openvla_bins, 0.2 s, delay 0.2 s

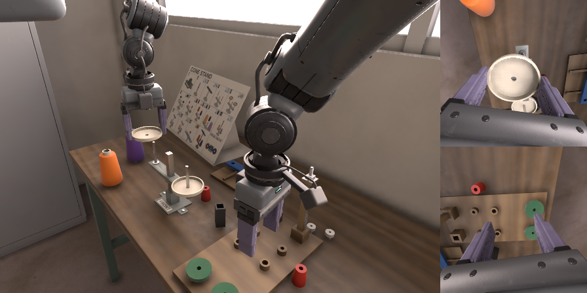R 69 154 500, -1 89 46, -65 35 -68, 66. L -198 -40 769, -1 89 46, 91 -19 37, 80. Base. Camera 528, 1 -89 -46

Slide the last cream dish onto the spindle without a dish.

128 128 128 128 128 128 178 129 135 131 128 128 128 189 128 128 128
